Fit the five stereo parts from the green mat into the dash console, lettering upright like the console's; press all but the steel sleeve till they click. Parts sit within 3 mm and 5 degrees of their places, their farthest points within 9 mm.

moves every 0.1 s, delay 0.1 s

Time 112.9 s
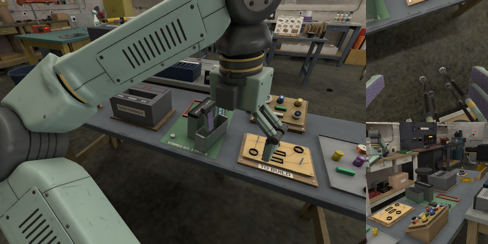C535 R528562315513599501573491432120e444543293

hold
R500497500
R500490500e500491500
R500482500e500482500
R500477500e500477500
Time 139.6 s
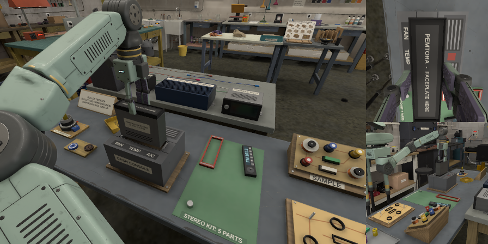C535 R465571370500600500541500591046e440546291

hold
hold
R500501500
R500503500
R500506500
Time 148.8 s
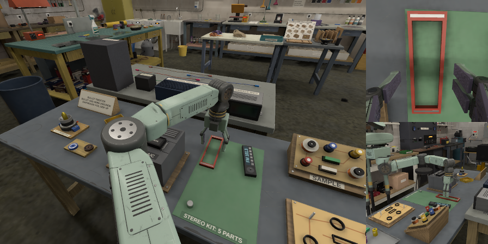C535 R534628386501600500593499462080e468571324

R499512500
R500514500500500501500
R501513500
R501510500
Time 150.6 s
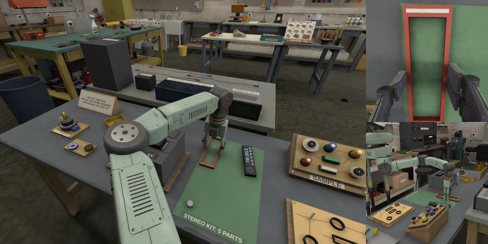C535 R534635386499600500593501462060e468574324

R500492500
R499483500500499500500
R498473499500495500500
R496466499500490500500e500485497
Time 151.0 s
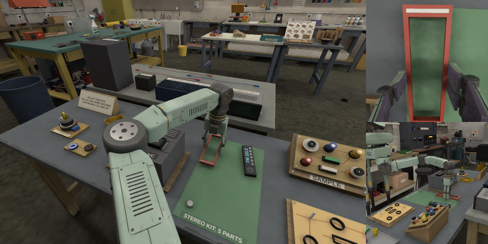C535 R534630386499600500593501463059e468572324

R493462498500485500500e498485496
R489464497500482500500e496483494
R485467497500480500500
R482468496499480500500
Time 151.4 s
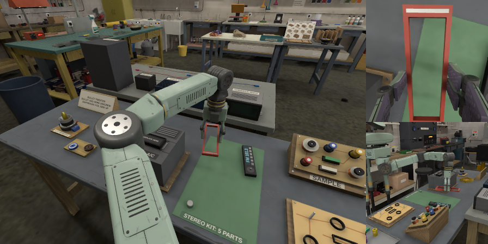C535 R530615385499600500599501486059e467565322

R479472495499481500500
R475475494500480500500
R473479493500481500500
R470481493500481500500
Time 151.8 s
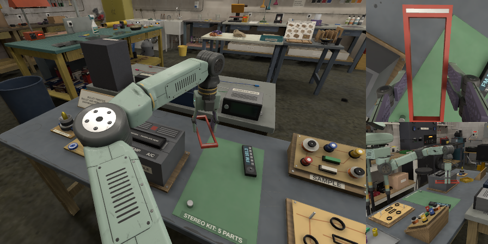C535 R520603383500600500599500516059e462558317

R468484492499481500500
R467487492499481500500
R466490492500481500500
R465492492500480501500
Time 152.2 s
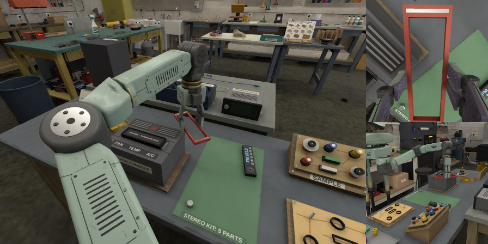C535 R506596379500600500590500543059e454553310

R466493492500481501500
R466494492499481500500
R465495492499481500500
R465496492500481500500
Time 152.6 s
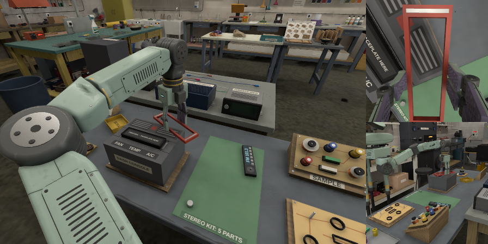C535 R491593376500600499574500567059e447551301

R465496491500481500500
R465497491500481500500
R465499492500482500500
R466501492500485501500
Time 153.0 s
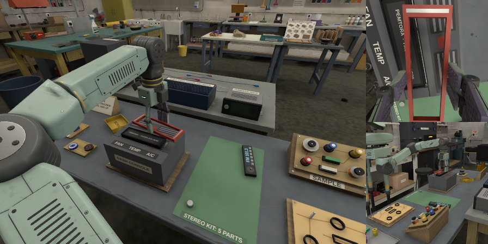C535 R476592372500600500552500585059e440549293

R471506493499491501500
R478512495499495500500
R489513498500498500500
R497509499
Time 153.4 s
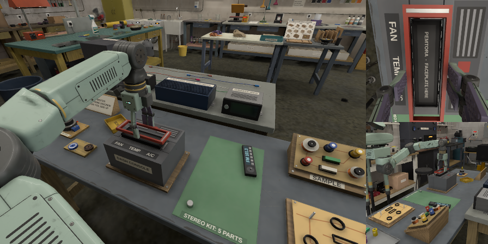C535 R465596370500600499540501591059e436550287

R500505500
R500502500
hold
hold
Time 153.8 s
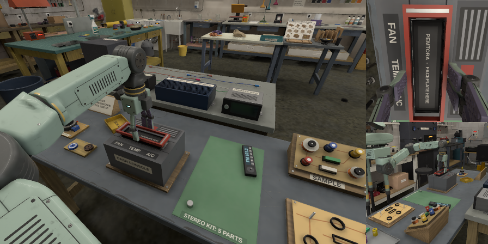C535 R465597369500600499541501591059e435551286

R500501500
R501504501
R500505501500500499500
R500506500
R500506500
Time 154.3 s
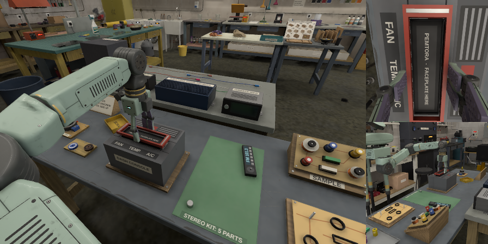C535 R465599370501600499541500591059e434552286

R500506500
R500507500
R500509500
R500509500
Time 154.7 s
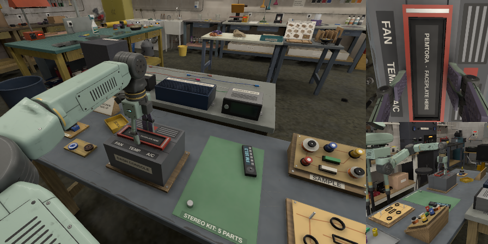C535 R465602370501600499541500591059e434553286

R500509500
R500513500
R500516500
R500517500
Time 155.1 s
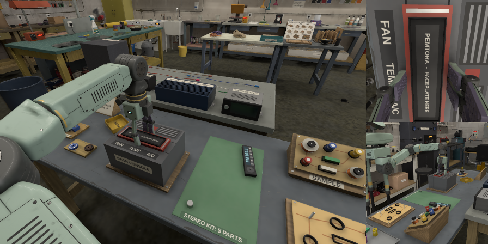C535 R465603370500600499541500591060e434554287

R500516500
R500508500
R500501500
R500499500
hold
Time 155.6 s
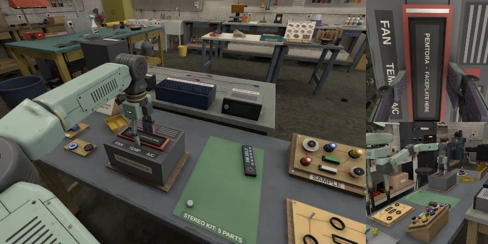C535 R465603370500600499541500591060e434553286

hold
R500499500500500500510
R500499500500500500509
hold
hold
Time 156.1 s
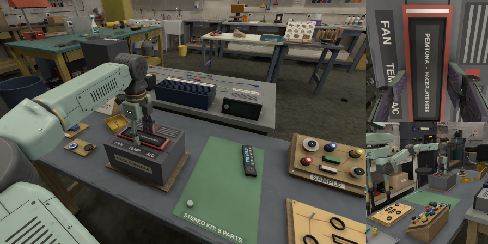C535 R465603370500600499541500591064e434553286

hold
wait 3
R500496500
R500489500
R503480500502501500500e502494499
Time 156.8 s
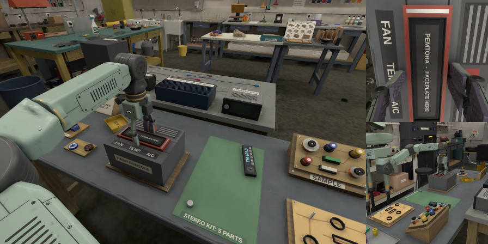C535 R465602370500600499541500591069e434553286

R509472500505503501500e502490496
R517472501509506503500e502488494
R526480502511509504500e499498497
R533489502513511504500e496507499
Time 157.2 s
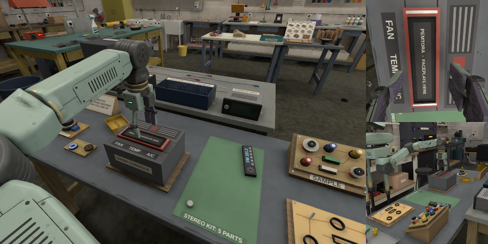C535 R469592370499600507545495589069e435549284

R534497502513512504500e496507499
R534501502513513504500
R534504502513513504500
R534507502513513503500
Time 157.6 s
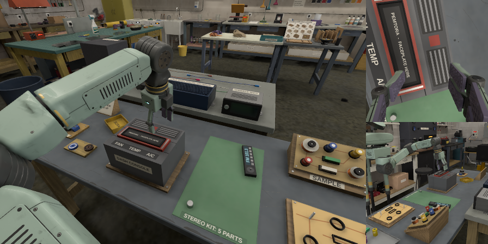C535 R483589371495596526561482577069e433551284

R535509501513513503500
R534509501513513503500
R534510502513513503500
R537512502512514503500
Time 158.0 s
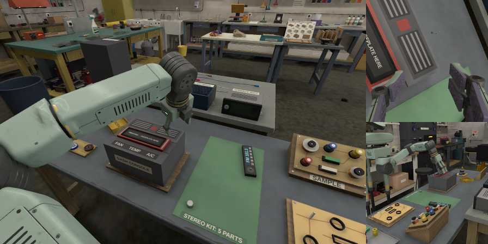C535 R498592371497589545575472560069e433552284

R541514502510515504500
R543515501506516504500
R546516501502517504500
R546516500497517504500
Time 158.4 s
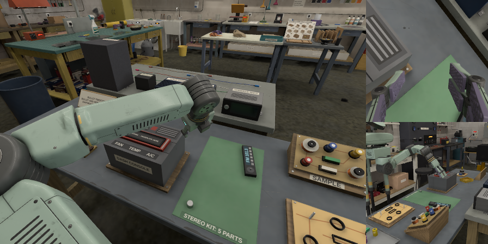C535 R515598372503582558587470538069e436554290

R542515500491515505500
R535513500488513505500
R534512500487513505500
R533512499488513505500
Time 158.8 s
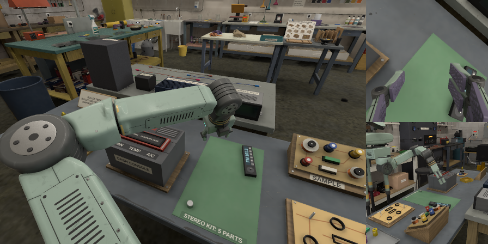C535 R533605372509588547596479520069e446555303

R534513499488513506500
R532513499488513506500
R532513500488513505500
R532513500488513505500
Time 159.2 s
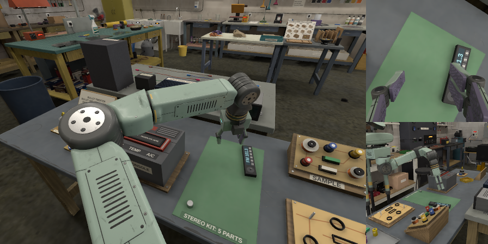C535 R547610372509596528599490503069e460556315

R531514499488513506500
R531515499488511506500
R530517500489509505500
R526518500492506504500
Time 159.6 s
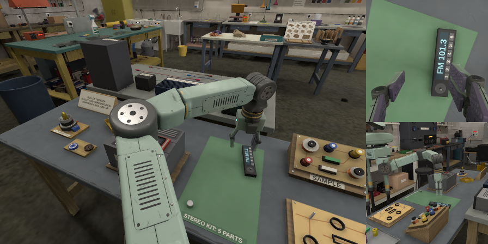C535 R561616371504600509599497486069e478560325

R519519500495504502500
R511517500
R504513500
R501508500
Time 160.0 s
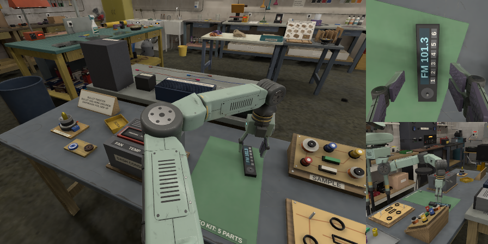C535 R569624371500600499598500479069e489565329

hold
hold
hold
R499506500500500500492
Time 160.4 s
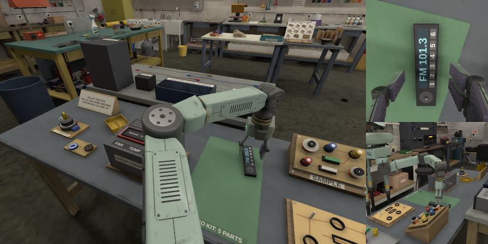C535 R569626371500600500598500479069e489566330

R499512500
R499515500
R500514500
R500511499
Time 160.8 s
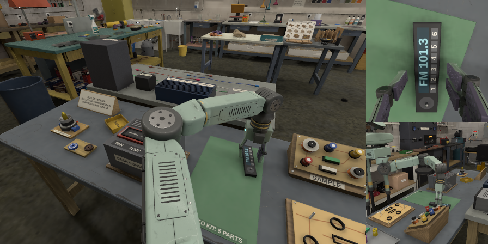C535 R569631371500600500598500480061e489568330

R500506499
R500503500
hold
hold
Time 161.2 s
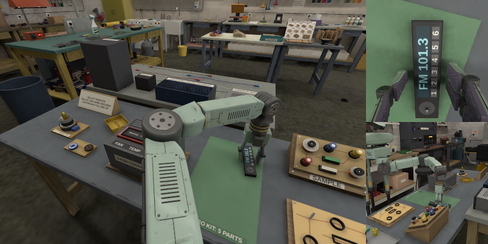C535 R569633371500600500598500480061e488569330

hold
R500500500500500500469
hold
hold
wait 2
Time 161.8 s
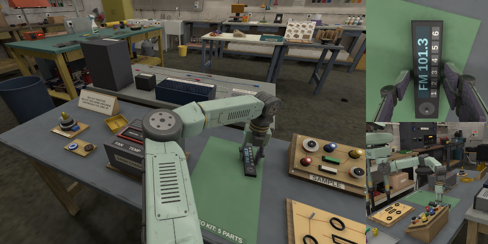C535 R569633371500600500598500480049e488569330

hold
hold
hold
hold
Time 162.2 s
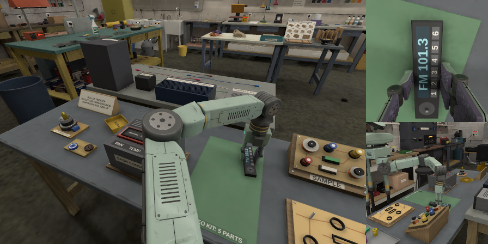C535 R569633371500600500598500480040e488569330

hold
R500496500
R500488500
R498477500500502500500
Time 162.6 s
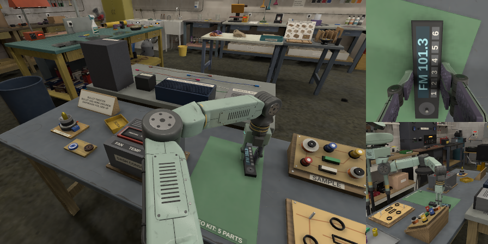C535 R569633371500600500598500480039e488569330

R494466500500506501500
R489460500500511501500
R483461499500516500500
R477466500500518500500
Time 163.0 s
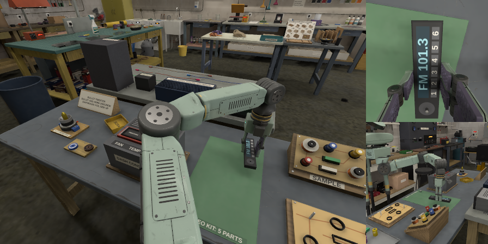C535 R567620371500600500596500471039e487563329

R472470500500519500500
R469474499499520500500e477496491
R465478499499520501500
R463482500500520501500
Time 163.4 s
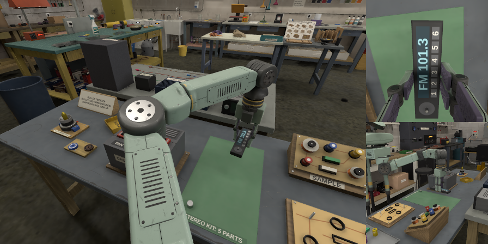C535 R555607371500600500584500445039e478558325

R462484500500519500500
R461487499500519500500
R461491499499519500500
R460492499499520501500
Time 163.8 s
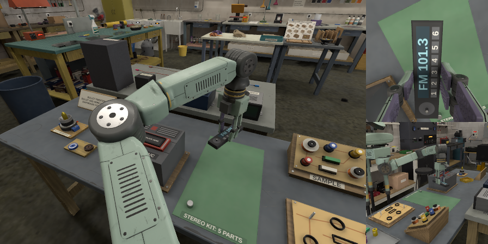C535 R539599371500600501565500424039e467558320

R459493499500520501500
R460494499500519500500e476499483
R459494500500519500500e477492480
R460493500500519500500e479493481
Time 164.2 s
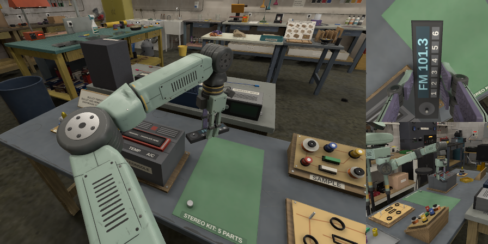C535 R522596370500600500540500408039e456558313

R460493499500519501500
R460494499500519501500
R460495500500520501500e483496481
R459495499499520500500e485492480
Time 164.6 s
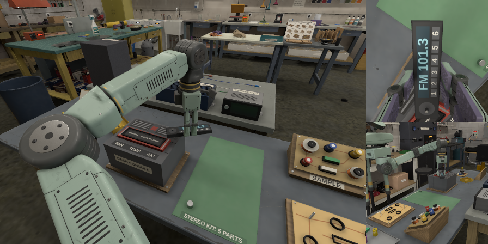C535 R504594370500600501512500401039e447558305

R460494499500519500500e485498482
R460495499500519500500e486503485
R459496499500519501500e487502485
R459497499500518501500e489494482
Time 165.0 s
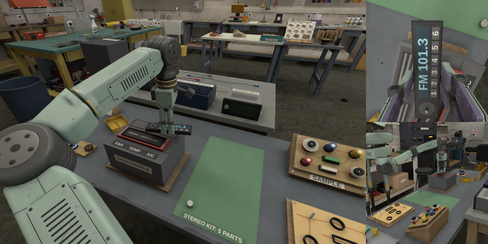C535 R487591370500600500483500401039e440557297

R458499500500516500500e490493482
R462503500500511500500
R471509500500506500500
R483512499
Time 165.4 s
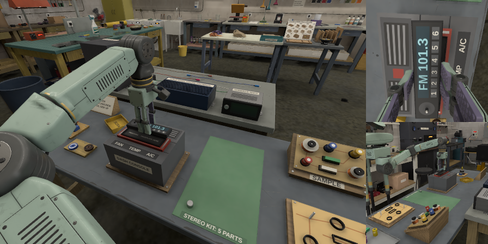C535 R470591370501600500462500408039e435556290

R493511500500501501500
R498508500
hold
hold
